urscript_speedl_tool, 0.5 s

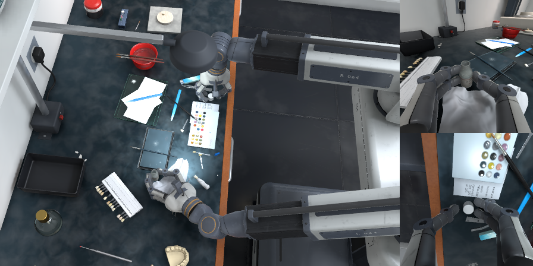R 106 1162 758, 0 100 0, -100 0 -5, 27, tips 0 -22 145, 12 22 147, -12 22 147. L -65 1153 466, -66 30 69, 73 4 69, 17, tips 0 17 145, 12 -17 146, -12 -17 146. Camera 1180, 5 88 47, 100 -6 0

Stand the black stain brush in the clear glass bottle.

speedl(in_tool([0.010, 0.020, -0.060, 0.00, 0.00, 0.00]), a=5) # right
rq_move(200) # right
set_thumb([0.000, 0.000, 0.000]) # right
set_index([0.000, 0.000, 0.000]) # right
set_middle([0.000, 0.000, 0.000]) # right
speedl(in_tool([0.000, 0.000, 0.000, 0.00, 0.00, 0.00]), a=5) # left
rq_move(253) # left
set_thumb([0.000, 0.000, 0.000]) # left
set_index([0.000, 0.000, 0.000]) # left
set_middle([0.000, 0.000, 0.000]) # left
